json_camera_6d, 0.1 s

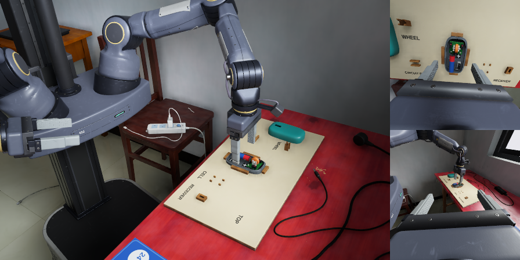R -276 2 765, 90 -9 43, 44 32 -84, 110. L 137 49 977, 6 82 56, -56 49 -67, 83. Camera 661, -5 -83 -56
{"right": {"position": [-0.276, 0.002, 0.765], "rotation": [0.065, -0.944, -0.322, 0.438, 0.317, -0.841], "gripper": 0.110}, "left": {"position": [0.137, 0.049, 0.977], "rotation": [0.826, 0.278, -0.490, -0.560, 0.493, -0.665], "gripper": 0.083}}

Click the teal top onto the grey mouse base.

{"right": {"position": [-0.276, 0.002, 0.765], "rotation": [0.065, -0.945, -0.322, 0.437, 0.316, -0.842], "gripper": 0.110}, "left": {"position": [0.137, 0.049, 0.977], "rotation": [0.826, 0.278, -0.490, -0.560, 0.493, -0.665], "gripper": 0.083}}
